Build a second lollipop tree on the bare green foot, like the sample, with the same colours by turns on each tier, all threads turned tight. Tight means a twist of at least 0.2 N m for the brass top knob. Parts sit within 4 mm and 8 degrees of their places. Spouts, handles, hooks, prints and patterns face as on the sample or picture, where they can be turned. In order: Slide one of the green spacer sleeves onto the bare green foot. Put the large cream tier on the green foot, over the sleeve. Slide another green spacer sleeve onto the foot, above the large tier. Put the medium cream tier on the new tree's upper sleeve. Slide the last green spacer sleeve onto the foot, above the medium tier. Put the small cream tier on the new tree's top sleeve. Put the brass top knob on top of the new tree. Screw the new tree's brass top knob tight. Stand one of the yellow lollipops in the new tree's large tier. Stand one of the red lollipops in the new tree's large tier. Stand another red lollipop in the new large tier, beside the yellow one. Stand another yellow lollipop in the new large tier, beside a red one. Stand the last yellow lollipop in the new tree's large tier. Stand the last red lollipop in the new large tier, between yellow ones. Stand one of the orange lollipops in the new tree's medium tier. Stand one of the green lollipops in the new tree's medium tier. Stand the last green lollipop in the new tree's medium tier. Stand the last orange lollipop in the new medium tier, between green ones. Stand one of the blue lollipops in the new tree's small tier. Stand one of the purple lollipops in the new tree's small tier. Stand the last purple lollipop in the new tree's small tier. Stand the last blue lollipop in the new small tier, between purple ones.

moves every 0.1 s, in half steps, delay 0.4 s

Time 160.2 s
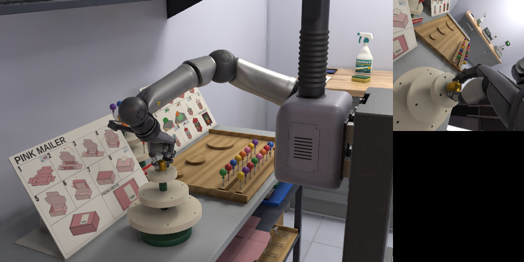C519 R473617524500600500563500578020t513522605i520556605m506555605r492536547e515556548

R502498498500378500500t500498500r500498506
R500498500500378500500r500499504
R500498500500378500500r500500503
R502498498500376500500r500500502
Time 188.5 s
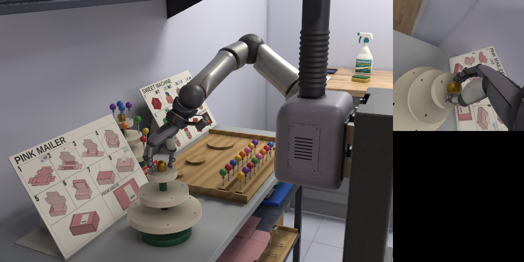C519 R473618524501600500408501460032t513517604i520562605m506562605r492534555e540553589

hold
hold
R502498498
hold
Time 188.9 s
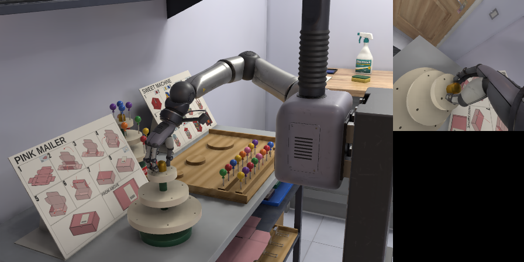C519 R473618523500600500429500430032t513517604i520562605m506562605r492534555e539568595

hold
hold
hold
R500498496500502500500t500505500i500495500m500495500
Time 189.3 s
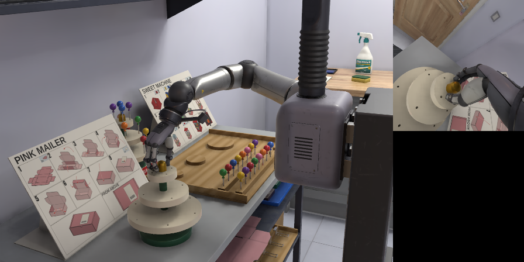C519 R473618524500600500430500429032t513517604i520562605m506562605r492534555e538573596

R500498496500504500500
R500498496500506500500t500505500i500495500m500495500
R500498496502506500500t500504500i500494500m500494500
R500500496502508500500t500503499i500498499m500498499
R500500496500512500500t501514496i499494498m499494497r500500499
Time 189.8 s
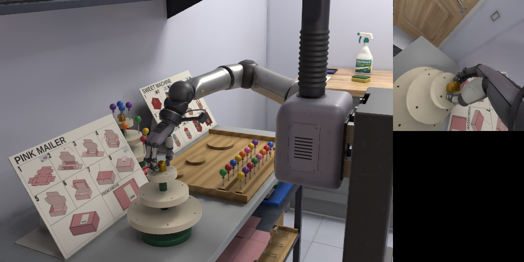C519 R473618524500600500430500429027t513519604i520559605m506559605r492534555e538573596

R502500498500536500500t503526490i498489496m499490495r500500497e502488498
R500498498500564500500t504531487i498487495m499487494
R500498496500594500500i498486495m500488495e486464478
R500498496500614502500i498485495m500486494r500500498
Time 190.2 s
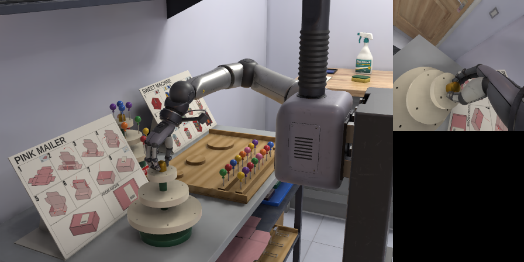C519 R472618524500600501426501432021t513522605i520555605m506555605r492534555e538572596

R498498498500626502500r500500498
R498498498500628502500r500500498e441468425
R498498498500630502500t505527489i497487496m500487495r500500498
R498498498500630502500t504526489i497488496m500489495r500500498
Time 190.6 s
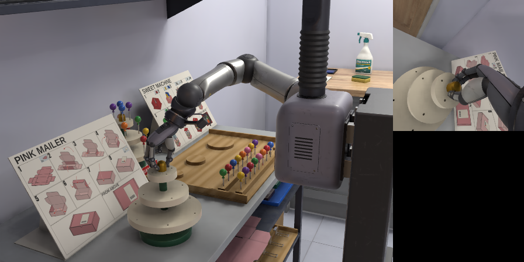C519 R473618524501600500405501469017t512524604i520554605m505554604r492534552e538568594

R498498498500630500500t505524490i497489496r500501498e444476401
R500500498502628500500t505523492i498490497m499491496e460454389
R500500498502628500500t506521493e474444382
R500498498502628500500i499491497m500492497r500501499e484452384
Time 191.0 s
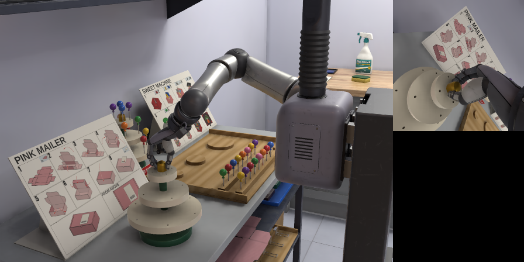C519 R473618524500600500411500546017t511524604i521554605m505554605r492534550e528561583

R500498498500630500500e486474398
R500498498500628500500t505520493
R498498498500620500500
R498498500498606500500
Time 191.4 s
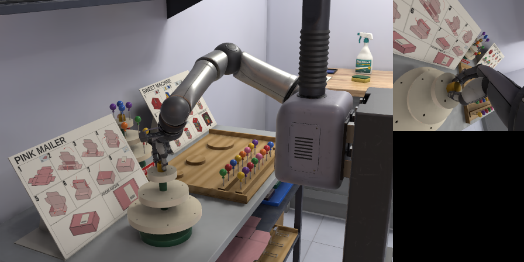C519 R473618524500600500471499596017t511524604i520554605m505554605r492535548e521554564

R500498500498570500500
Rt505521493i498489497m499490496r499501499
R500498498500510500500
hold
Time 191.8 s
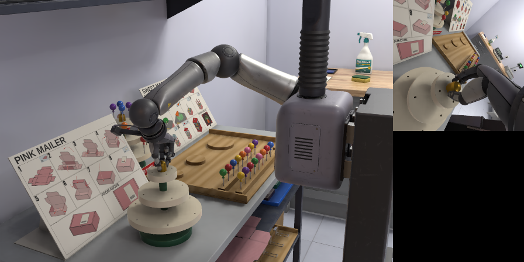C519 R473618524500600501546499589017t512524604i521554605m505554605r492535547e517553549

hold
R500498500498498500500t504515495i498492497m500493497
R500498500498490500500t501505499i499497499m500498499
R500498500498466500500t500499500i500501500m500501500
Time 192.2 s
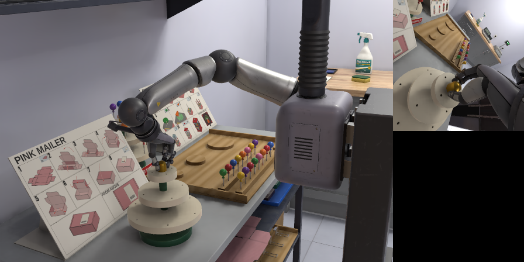C519 R473618524500600501564499577017t512524604i521554605m505554605r491536547e515556548

R500500500500438500500t500498500i500502500m500502500
R500500500500408500500t500497500i500503500m500503500
R500500500500390498500t500496500i500504500m500504500
R502498498500380498500t500494500i500505500m500505500r500499504
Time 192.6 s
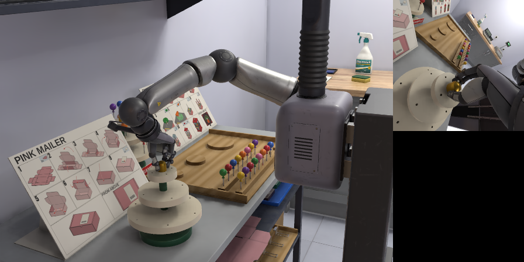C519 R473618524500600500561500579019t512524604i520555605m504555605r491536546e516556548

R502498498500378500500t500496500m501504500
R502498498500376500500t500498500m501502500r501499504
R502498500500376500500r501499504
R502498500500376500500i499500500r500499504
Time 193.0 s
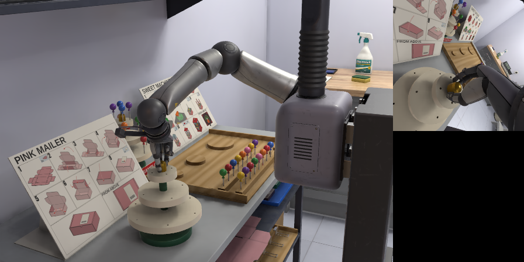C519 R472618524500600500508500600026t512520604i521559605m504559605r491536546e519551551

R502500498500378500500r500499504
R500500498500378500500
R500500498500378500500
R500498498500376500500
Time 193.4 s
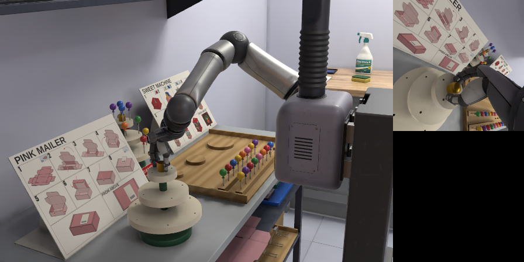C519 R472618524500600500436500577032t512517604i521562605m505562605r492535552e525546563

R502498498500378500500
R502500498500382500500
R498498498500390502500e513566550
R500498488500408502500e491612546
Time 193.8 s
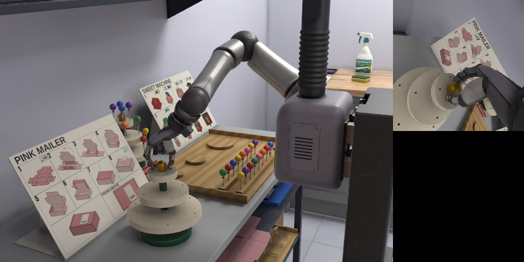C519 R473618524500600500402500520032t512517604i520562605m505562605r492534555e534548579

R500498492500440502500e479664540
R498500504500470500500e484642526
R496500512500492500500
hold
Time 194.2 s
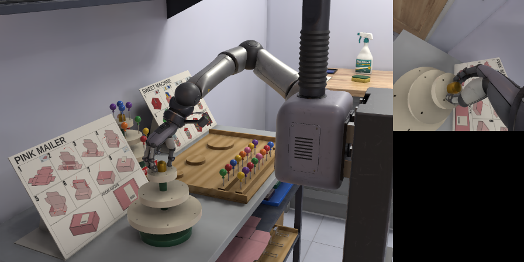C519 R473618524500600500418501443032t512517604i520562605m505562605r492534555e540556591

hold
hold
hold
hold
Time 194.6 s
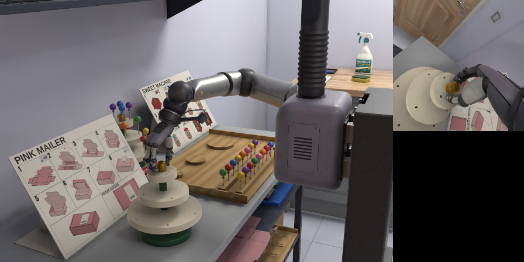C519 R472618524500600500431500428032t512517604i520562605m505562605r492534555e537579596

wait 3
R502500496500502500500t500505500i500495500m500495500
R502500496500504500500
R502500496500506500500i500495500m500495500
R502498496500508500500t500504500i500495500m500495500
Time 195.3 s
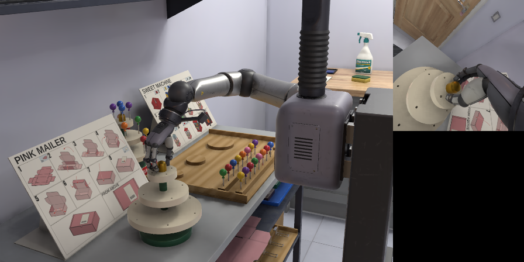C519 R472618524500600500430500428032t512517604i520562605m505562605r492534555e537579596

R502498496500508500500t501500500i500499500m500499500
R500498496500512500500t501508498i500497499m500497499r500500499
R500500498500532500500t502518494i499492497m500493496r500500498
R502500498500558500500t503527490i498488496m499489495e496484494
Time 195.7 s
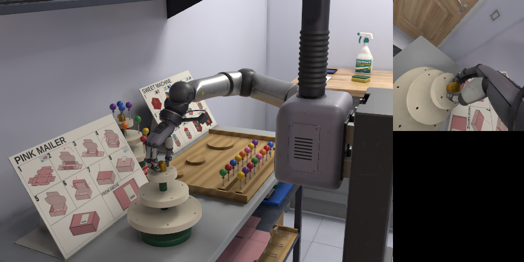C519 R473618524500600500429500430023t512521604i520556605m505556605r492534555e537579596

R502498496500586500500t504527489i498487495m499489495r500500498
R500498496500602500500r500500498e474472474
R500498496500612502500t506529488i498484494m500486494r500500498
R498498496500616502500r500500498
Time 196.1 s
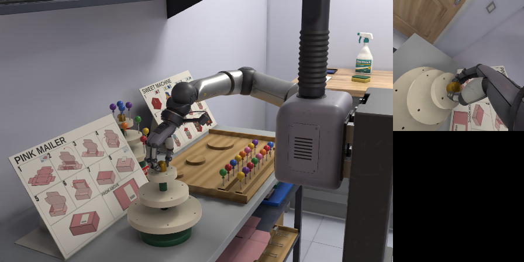C519 R473618524500600500420500440018t512523604i520554605m505554604r492534554e537578596

R498498496500616502500r500500498e441476433
R500498496500616500500t506527488i498485495m500487494r500500498
R500498496500616500500t506526490i499487496m500488495r500500498e446464413
R500498496502614500500t506524491r500501498e460432403
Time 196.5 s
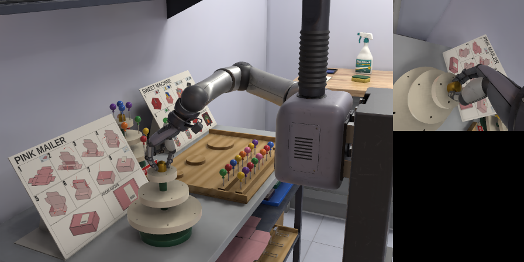C519 R473618524500600500400500499017t511524604i519554605m505554604r492534552e534573592

R500498496502608500500t506523492i498488496m499489496e474416398
R500498496502596500500t506521492i498489496m499490496r500501499e486420404
R500498498500564500500t506520493i498490497m499491496r500501499
Rt506518494i498491497
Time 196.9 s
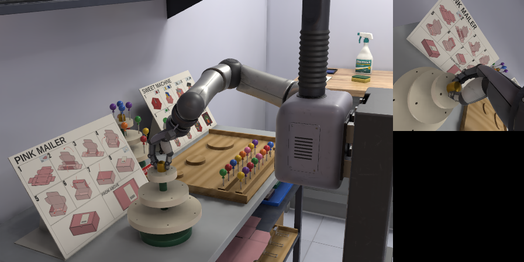C519 R473618524500600499424501565017t510524604i520553605m506554605r492534549e523568580

Rt507518494r500501499e500492488
Rt507517495
Rm499492497
Rt507519494m499491497
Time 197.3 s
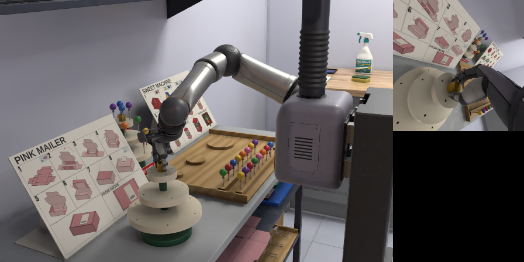C519 R473618524499600500466499594017t510524604i520554605m505554605r492536548e520555564

Rt506515496i499492498m500493498
R500498496t502505499i500497499m500498499
R498498496500492500500t500499500i500501500m501501500
R498500496500466500500t500498500i500502500m500502500
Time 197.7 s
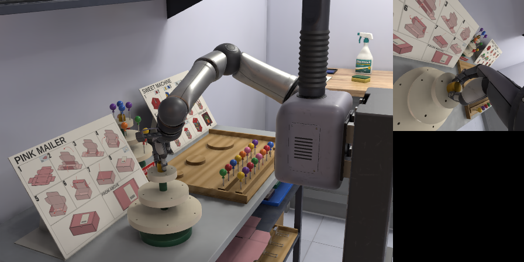C519 R473618524500600500467500595017t510524604i520554605m505554605r492536547e520554563

R498500496500436500500t500497500i500503500m500503500
R500500496500412500500t501496500i500504500m500504500
R502498496500408500500t502495500i500505500m500506500r500499504
R502498498500434500500m500504500
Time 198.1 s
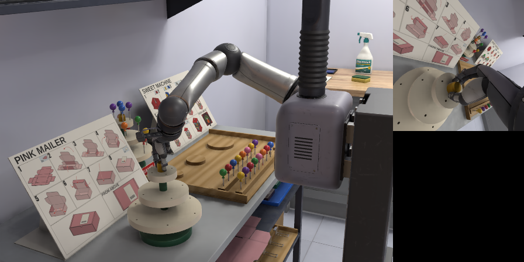C519 R473618524500600500464500593020t509522604i520555605m505555605r492536547e520554563

Rt502498500m500502500r500499504
Ri500501500r500499504
Rr500499504
hold
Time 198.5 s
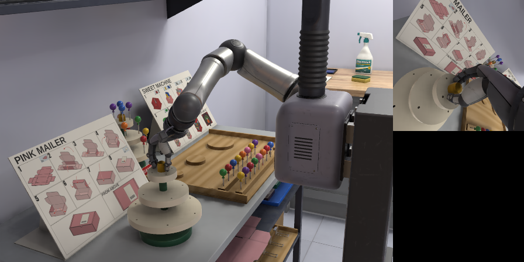C519 R472618523500600500427500569028t510519604i520559605m505560605r492536548e525553571

Rt500504500i500496500m500496500r500499502
R502500500500502500500t500510500i500495500m500490500
R502500502500504500500i500495500m500495500r500500501
R500500502500506500500t500503500i500495500m500495500
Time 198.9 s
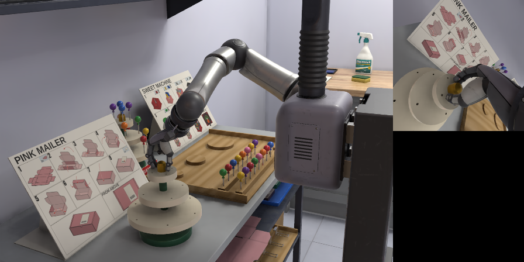C519 R472618523500600500418500558032t512517604i520561605m505562605r492534554e527553574

R500500500500508500500t500499500i500499500m500499500
R500500500500508500500t501511497i499495499m500493498r500500499
R500500500500508500500t502524492i498490497m500488495r500500497
R500498500502508500500t503531486i498486494m499484492
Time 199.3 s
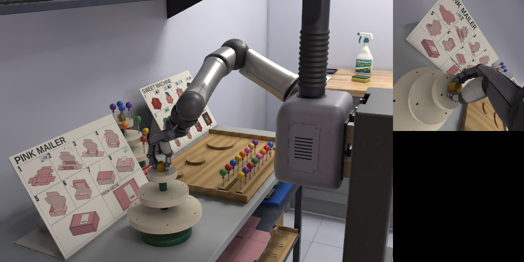C519 R473618523500600500419500559021t512523605i520556605m505556606r492534555e527553574

R500498500502510500500t503530487i498488495
R500498500500528500500t503530486i498487495m499483492r500500498
R500498502500552500500r500500498
R500498502500576500500t504529487r500500498
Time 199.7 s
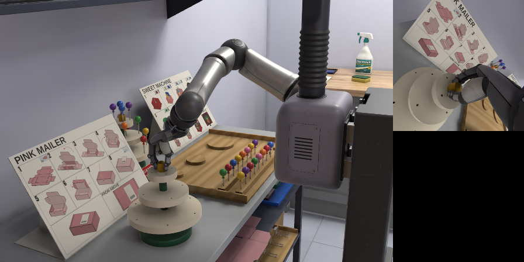C519 R472618524500600500422500563017t513524604i520553605m505555606r492534554e526553573

R500498502500588500500t504528488i499489496m499484493r500500498
R502498502500590500500t505526490i499491497m499485494r500500498e477496436
R504498504502582500500t506524491i499492497m499486494r500500498e489480432
R504498502502554500500t507522492i499494498m500487494r500501498
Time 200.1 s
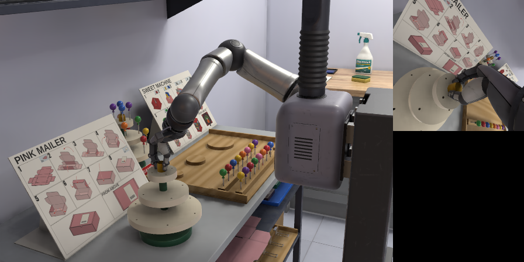C519 R472618523500600500433500574016t512525604i519552604m505554605r492534552e524553570

Rt507520493i499495498m500488495
R504498502500508500500t508519494i499496499r500501499
Rt509518495r500501499
Rt509518494
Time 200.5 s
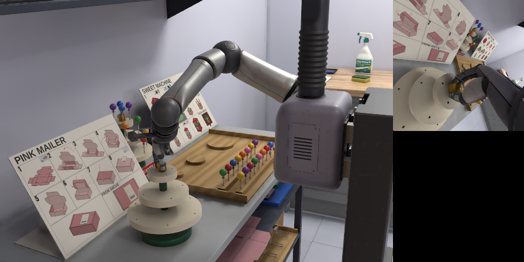C519 R472618524500600500485500599016t509524604i520551604m505555606r492534549e520552558

Rt507514496i499497499m499490496
R504498500500498500500t502505499i500499500m499497499
R504498500500490500500t500499500i500501500m500501500r500499501
R504498500500464500500t500498500i500502500m500502500
R502500500500436500500t500497500i500503500m500503500
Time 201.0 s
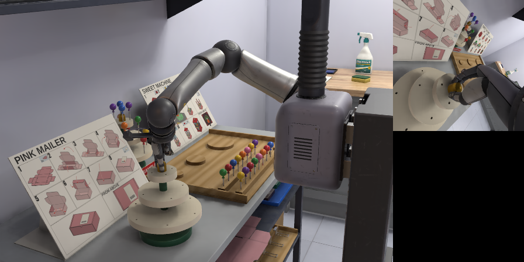C519 R472618524500600500492500600017t509524604i520551605m506556606r492536547e520551555

R502500498498406500500t500497500i500504500m500504500
R502500498498388500500t502494500i500507500m500505500r500500503
R504498498500386500500t503495500m499503499r500499505
R504498498500398502500t503498500i499505500
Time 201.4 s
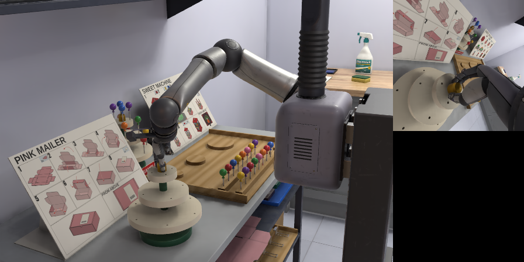C519 R472618524501600500484500599020t509522604i521553605m506557606r492535548e520551556

R502498496500432502500r500500504
Rt501501500r500500503
hold
R500500498
